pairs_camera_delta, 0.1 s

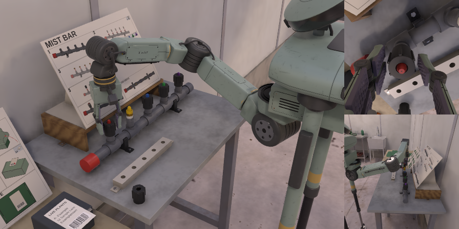R -194 31 1236, 0 85 53, 92 -21 34, 46. Base. Camera 798, 0 -85 -53

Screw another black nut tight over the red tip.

position x=+0 y=+0 z=+0 rotation rx=+0.1 ry=-5.2 rz=-3.2 | base forward=+0 left=+0 turn_left=+0.0
